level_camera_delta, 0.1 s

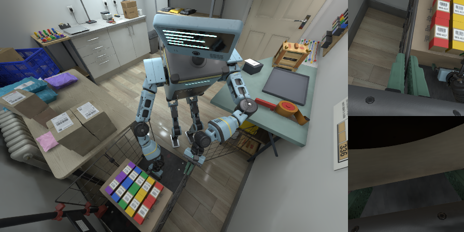R -201 1094 238, -38 82 -43, -84 -10 54, 108. L 63 731 197, -37 72 -58, -84 1 55, 7. Base. Camera 1490, -1 77 64, 100 2 0

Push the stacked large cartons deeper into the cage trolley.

R481494480498501502501 L494500514503503500493 B500500500
